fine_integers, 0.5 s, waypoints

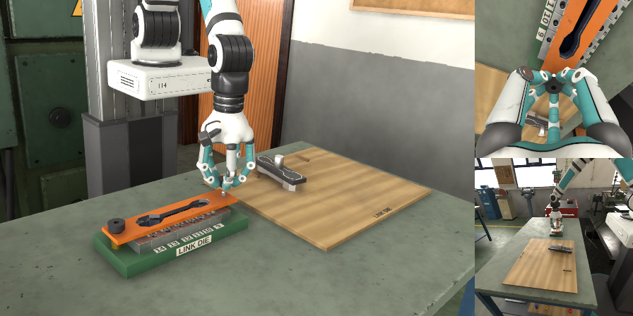R 548 -147 92, 0 0 -100, -88 48 0, 24, tips 0 -20 145, 18 -6 146, 12 16 145, -11 16 145, -19 -6 146. Base. Camera 1150 -684 457, -68 64 -36, 67 74 6
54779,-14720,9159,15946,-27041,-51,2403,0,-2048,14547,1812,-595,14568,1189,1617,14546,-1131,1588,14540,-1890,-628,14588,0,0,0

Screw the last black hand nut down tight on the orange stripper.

54823,-14896,8471,15977,-27086,504,930,0,-1233,14167,524,-141,13812,432,550,13900,-365,526,13889,-583,-57,13888,-22,6,-2
